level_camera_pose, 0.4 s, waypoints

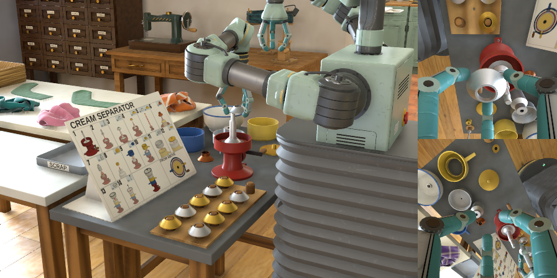R 225 294 1904, 0 100 0, -1 0 -100, 39, tips 0 -28 146, 24 14 146, -24 14 146. L 90 450 1637, 0 100 -1, -100 0 -3, 56, tips 0 35 147, 32 -18 147, -31 -18 146. Base. Camera 675, 0 32 95, 100 0 0
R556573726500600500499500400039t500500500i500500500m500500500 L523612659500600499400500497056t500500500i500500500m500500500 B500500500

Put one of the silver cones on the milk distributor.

R556574726500600500499500400040i501500500 L519609672500600500400500497041t500499500i496502500m503502500
